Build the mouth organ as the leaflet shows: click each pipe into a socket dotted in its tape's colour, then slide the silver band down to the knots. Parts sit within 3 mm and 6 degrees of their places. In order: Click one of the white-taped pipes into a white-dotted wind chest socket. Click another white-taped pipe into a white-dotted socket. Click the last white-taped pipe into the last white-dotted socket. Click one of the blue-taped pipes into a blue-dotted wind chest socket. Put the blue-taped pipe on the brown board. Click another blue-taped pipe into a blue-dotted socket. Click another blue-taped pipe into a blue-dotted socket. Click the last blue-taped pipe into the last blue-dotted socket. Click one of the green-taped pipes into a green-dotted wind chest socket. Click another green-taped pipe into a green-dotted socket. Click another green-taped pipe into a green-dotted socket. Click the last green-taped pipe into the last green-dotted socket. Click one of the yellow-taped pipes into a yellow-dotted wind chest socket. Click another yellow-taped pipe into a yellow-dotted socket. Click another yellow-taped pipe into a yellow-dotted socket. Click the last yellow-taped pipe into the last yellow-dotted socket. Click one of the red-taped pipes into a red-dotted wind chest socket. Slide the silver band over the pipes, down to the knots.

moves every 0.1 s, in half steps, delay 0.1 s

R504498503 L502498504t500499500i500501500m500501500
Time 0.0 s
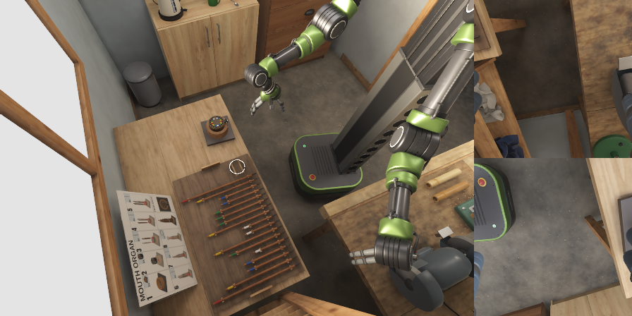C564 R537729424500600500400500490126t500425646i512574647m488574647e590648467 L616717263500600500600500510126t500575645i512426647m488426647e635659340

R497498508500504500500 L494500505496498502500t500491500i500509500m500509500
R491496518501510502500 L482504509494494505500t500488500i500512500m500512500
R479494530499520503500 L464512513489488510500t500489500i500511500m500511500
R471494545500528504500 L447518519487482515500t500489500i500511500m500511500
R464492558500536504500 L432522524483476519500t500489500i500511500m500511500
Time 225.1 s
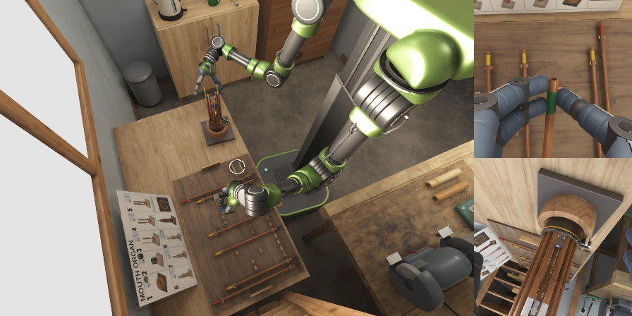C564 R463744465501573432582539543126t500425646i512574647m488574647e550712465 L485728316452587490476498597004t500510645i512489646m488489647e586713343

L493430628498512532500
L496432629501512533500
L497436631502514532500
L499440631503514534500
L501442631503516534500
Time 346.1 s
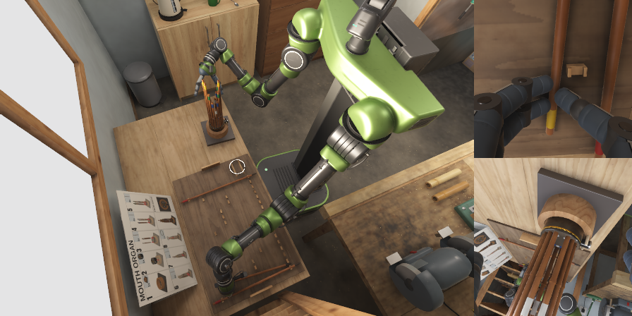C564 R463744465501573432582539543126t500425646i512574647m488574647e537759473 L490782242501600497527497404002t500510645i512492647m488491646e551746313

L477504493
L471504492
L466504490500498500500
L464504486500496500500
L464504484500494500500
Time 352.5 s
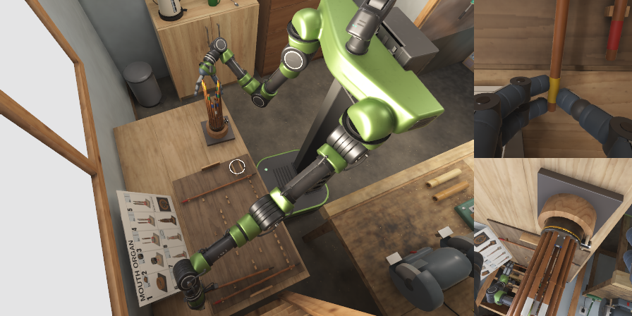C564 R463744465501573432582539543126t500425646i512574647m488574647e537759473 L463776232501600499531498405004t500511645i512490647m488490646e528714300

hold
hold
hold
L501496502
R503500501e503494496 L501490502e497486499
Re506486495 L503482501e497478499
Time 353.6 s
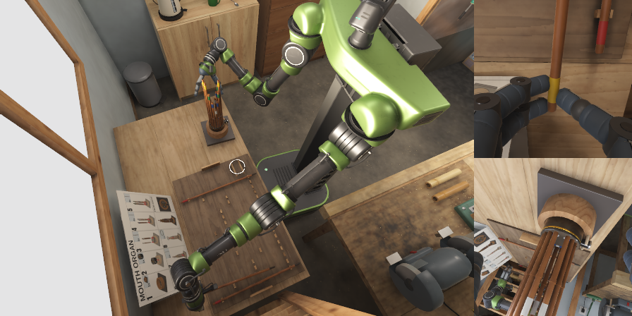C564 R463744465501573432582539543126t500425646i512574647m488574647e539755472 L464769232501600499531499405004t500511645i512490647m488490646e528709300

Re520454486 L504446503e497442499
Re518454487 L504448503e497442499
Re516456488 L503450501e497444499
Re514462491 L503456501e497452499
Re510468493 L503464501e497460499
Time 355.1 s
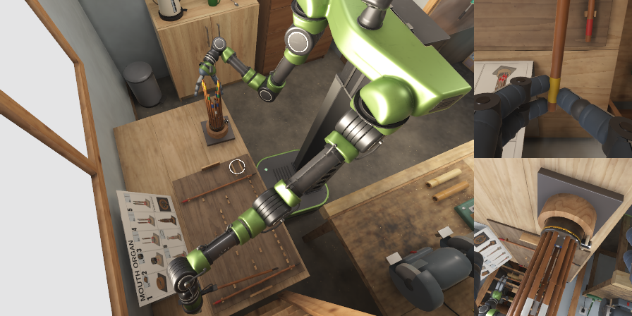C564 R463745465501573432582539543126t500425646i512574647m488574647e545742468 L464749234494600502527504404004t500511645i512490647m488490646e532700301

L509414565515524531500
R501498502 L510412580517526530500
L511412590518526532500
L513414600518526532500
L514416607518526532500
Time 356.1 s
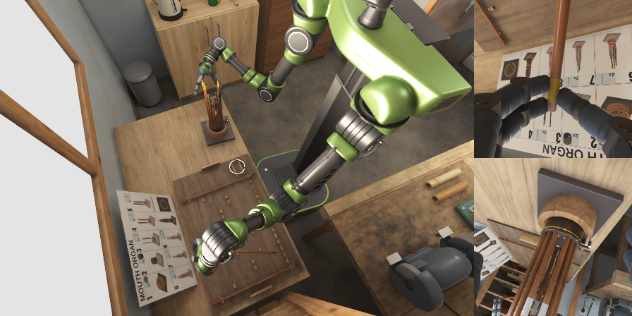C564 R463744465501573432582539543126t500425646i512574647m488574647e544742468 L467715273459586530486527405004t500511645i512490647m488490646e545720310

L517430623518524529500
L517432623517524530500
L518436625517524530500
L518438625517524530500
L519440626518524529500
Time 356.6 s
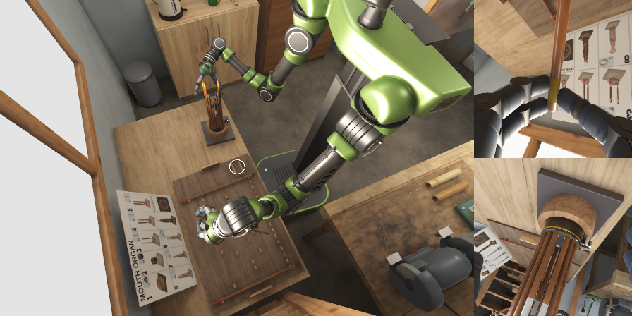C564 R463744465501573432582539543126t500425646i512574647m488574647e544742468 L470703295450574545467531411004t500511645i512490647m488490646e547724315

L520442628518524527500
L520444628518524527500
L519448631516526528500
L521450630517526530500
L522454632517526530500
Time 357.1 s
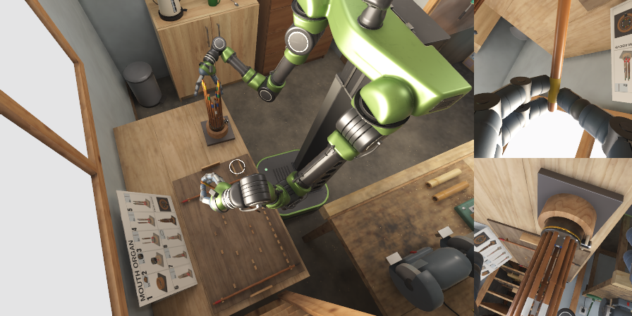C564 R463744465501573432582539543126t500425646i512574647m488574647e544742468 L474691324446556562444531423004t500511645i512490647m488490646e551729323

L522456632517524530500
L522460632517524530500
L523462634517524530500
L523466634517524530500
L524470633517524530500
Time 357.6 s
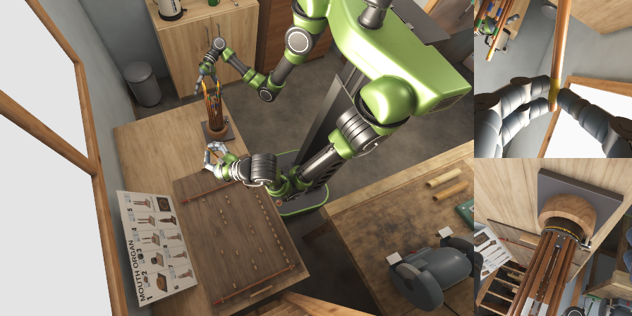C564 R463744465501573432582539543126t500425646i512574647m488574647e544742468 L478682351448538576427526437004t500511645i512490647m488490646e555734333

L525474634517524530500
L525478634517526530500
L524484635518526532500
L524488635518524532500
L524492635518524532500
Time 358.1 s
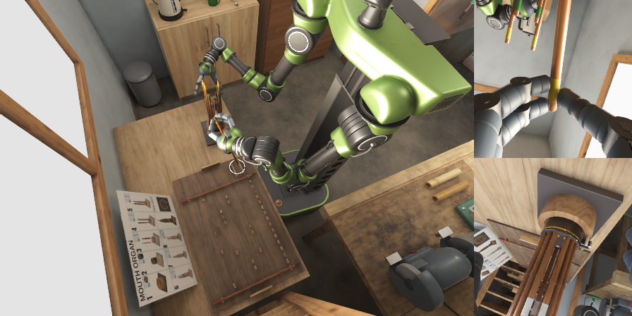C564 R463744466501573432582539543126t500425646i512574647m488574647e544742468 L483678379456518588413515453004t500511645i512490647m488490646e565740344

L524496635517524530500
L522502636517524530500
L519508635515522526500
L517512636510516520500
L515514637
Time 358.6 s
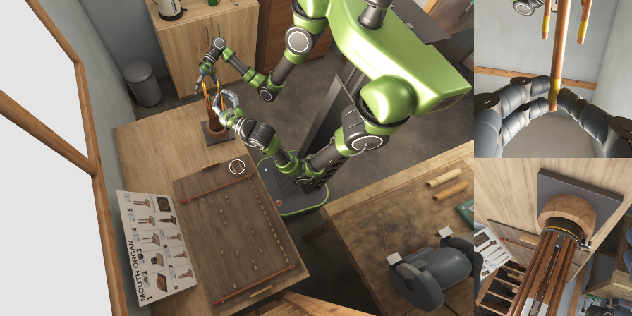C564 R463744466501573432582539543126t500425646i512574647m488574647e544742468 L487678407469502595405502469004t500511645i512490647m488490646e576743352

L512514630
L507514619
L499514598
L493514581
L489512559
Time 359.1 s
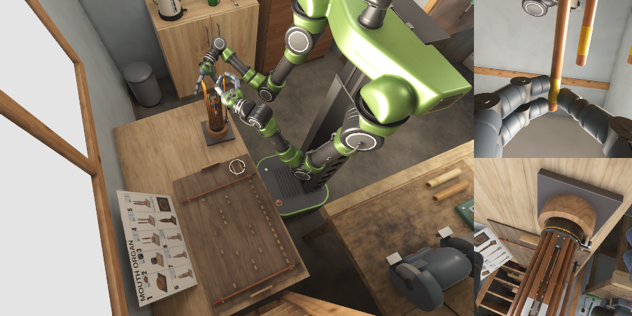C564 R463744466501573432582539543126t500425646i512574647m488574647e544742468 L488681429470501595405500470004t500511645i512490647m488490646e576743357

L487510542
L492506524
hold
hold
hold
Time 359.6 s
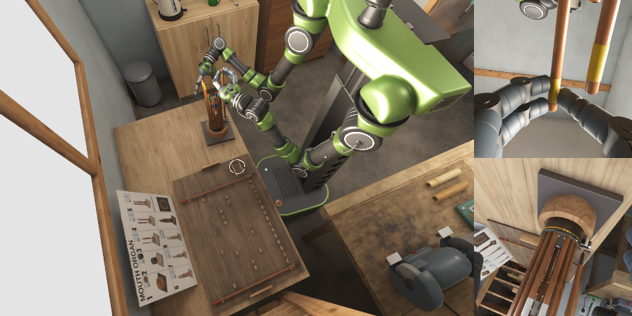C564 R463744466501573432582539543126t500425646i512574647m488574647e544742468 L486683437470500595405500470004t500511645i512490647m488490646e575742360

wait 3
L503498496
hold
hold
L492498493
L483500488
L480500485
L482500486
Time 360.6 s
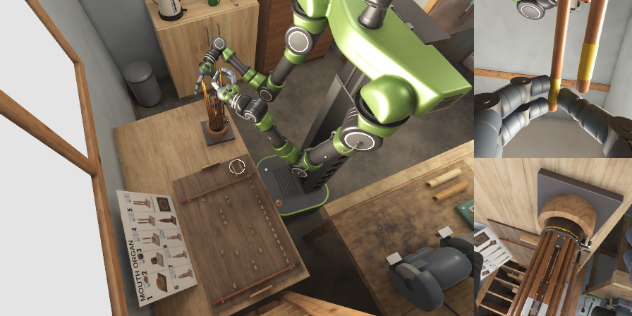C564 R463744466501573432582539543126t500425646i512574647m488574647e544742468 L483683435470501595405500470004t500511645i512490647m488490646e573742360

L489502492
L496504495
hold
hold
hold
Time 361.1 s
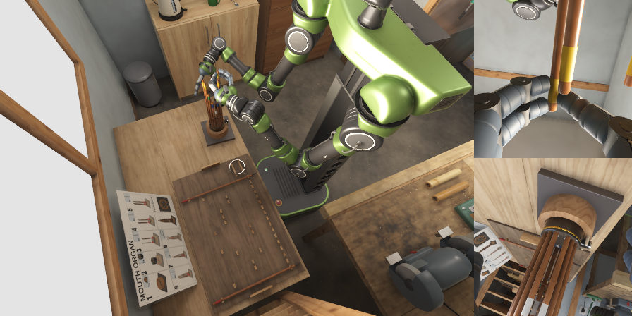C564 R463744466501573432582539543126t500425646i512574647m488574647e544742468 L482683434470500595405500470004t500511645i512490647m488490646e573742360

Lt500487494i500514493m500510496
hold
hold
L504500500
L504502500
L504506500
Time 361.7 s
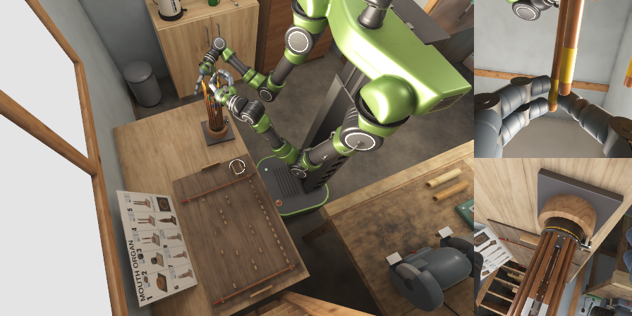C564 R463744466501573432582539543126t500425646i512574647m488574647e544742468 L482684435470500595405500470004t500511645i512491646m488490646e573742360

L504508498
L504506498
hold
hold
L502492499
L504484498
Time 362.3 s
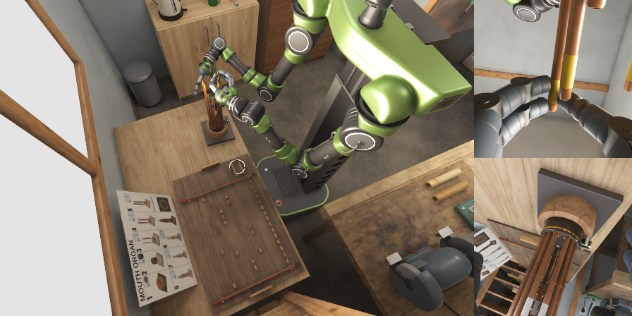C564 R463744466501573432582539543126t500425646i512574647m488574647e544742468 L482685435470500595405500470004t500511645i512491646m488490646e574742359

L509482500
L515486504
L521492506
L521496506
L515498504
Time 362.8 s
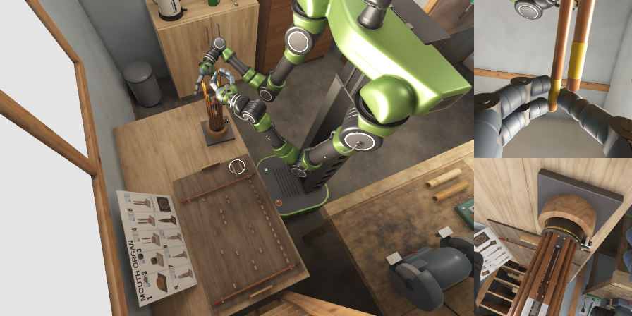C564 R463744466501573432582539543126t500425646i512574647m488574647e544742468 L484682435470500595405500470004t500511645i512491646m488490646e574742360

Li500512494
hold
hold
L495500503
L487502506
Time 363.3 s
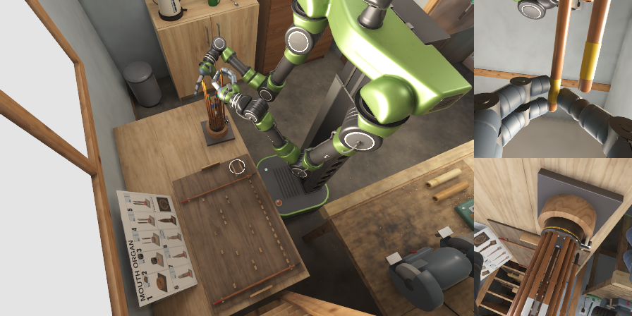C564 R463744466501573432582539543126t500425646i512574647m488574647e544742468 L485682436470500595405500470004t500511645i512490646m488490646e574742360

L487504506
L493506503
hold
hold
hold
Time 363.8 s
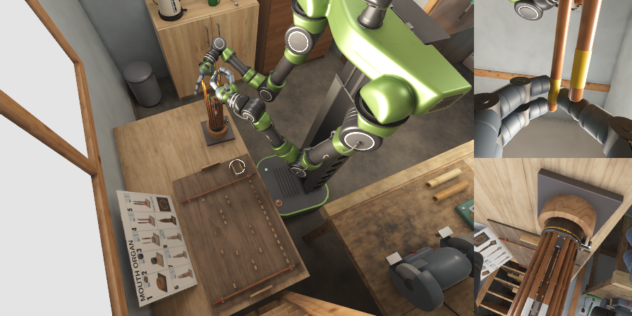C564 R463744466501573432582539543126t500425646i512574647m488574647e544742468 L482684437470500595405500470004t500511645i512490646m488490646e573742360

hold
L504500498
L505502496
L505504496
L505506496
L504506498
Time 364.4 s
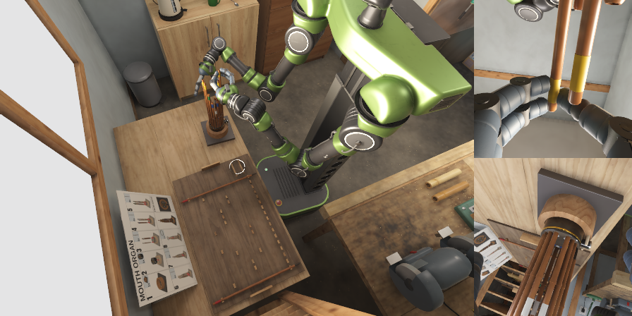C564 R463744466501573432582539543126t500425646i512574647m488574647e544742468 L483684437470500595405500470004t500511645i512490646m488490646e574742360

hold
hold
hold
L502492499
L504484498
L507482497502500499500
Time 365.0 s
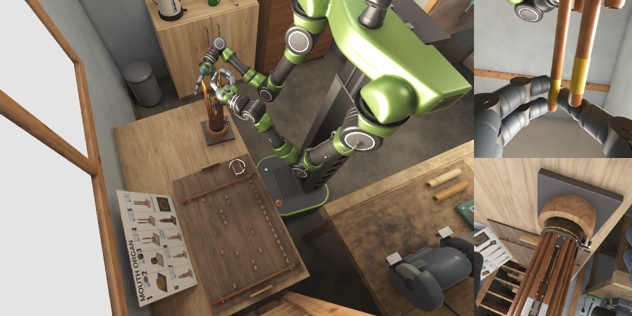C564 R463745466501573432582539543126t500425646i512574647m488574647e544742468 L483684437470500595405500470004t500511645i512490646m488490646e573742360

L512486497504500500500
L515494495
L517496494504498500500m500511495
hold
L507498497502500499500
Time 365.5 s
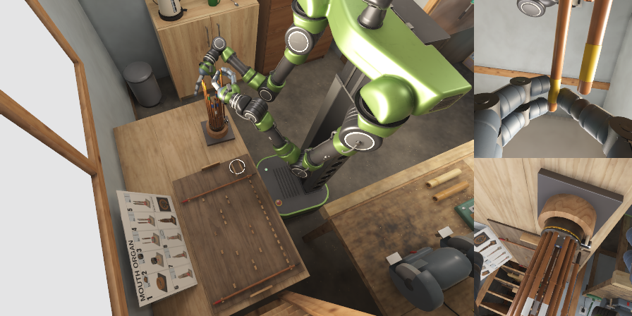C564 R463744466501573432582539543126t500425646i512574647m488574647e544742468 L485682436469498595405501469004t500511645i512490646m488490646e575742360

L504500498
hold
hold
hold
L493500495
L484500490
